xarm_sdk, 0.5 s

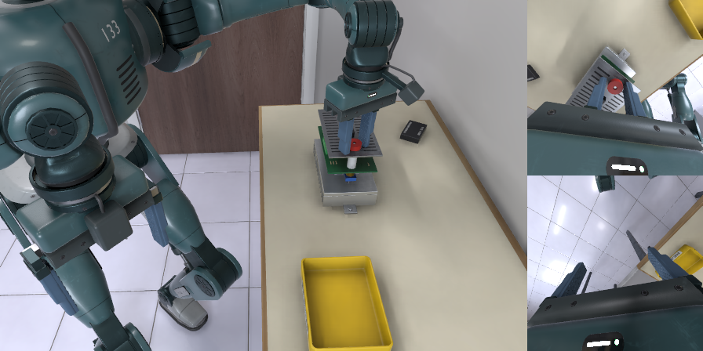R 391 -144 946, 0 0 -100, 0 100 0, 110. L 433 292 891, 0 0 -100, -33 -94 0, 32. Base. Camera 710 -232 1325, -52 54 -66, 74 67 -3
right.set_servo_cartesian([390.6, -144.2, 945.8, 179.8, 0.0, -180.0])
right.set_gripper_position(850)
left.set_servo_cartesian([433.2, 291.8, 890.8, 180.0, -0.2, -19.4])
left.set_gripper_position(244)
base.move(0.0, 0.0, 0.0)

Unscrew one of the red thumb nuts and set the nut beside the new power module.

right.set_servo_cartesian([390.6, -144.2, 945.9, 179.8, 0.0, -180.0])
left.set_servo_cartesian([433.2, 291.8, 890.8, 179.9, -0.2, 39.8])
left.set_gripper_position(144)
